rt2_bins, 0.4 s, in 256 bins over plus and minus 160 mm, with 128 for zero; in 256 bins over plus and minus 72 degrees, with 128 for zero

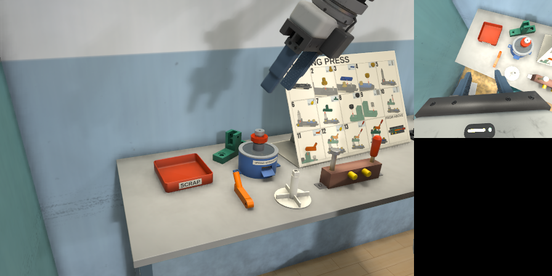R 407 210 289, 51 3 -86, -15 -98 -12, 51. Camera 229 680 408, 51 -76 -40, -83 -56 0

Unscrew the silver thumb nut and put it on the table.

0 143 103 114 135 135 101 138
